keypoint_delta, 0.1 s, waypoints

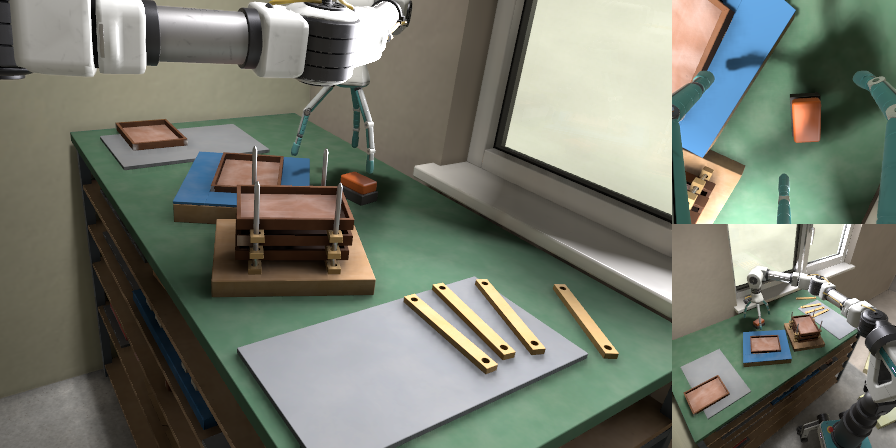R 41 394 1141, -3 100 -3, 99 3 14, 175, tips 0 -95 200, 82 47 200, -82 47 200. Base. Camera 1290, 4 44 90, 100 -8 0

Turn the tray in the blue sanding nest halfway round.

R477496496502500543496500459t500500500i500500500m500499500 B500500500
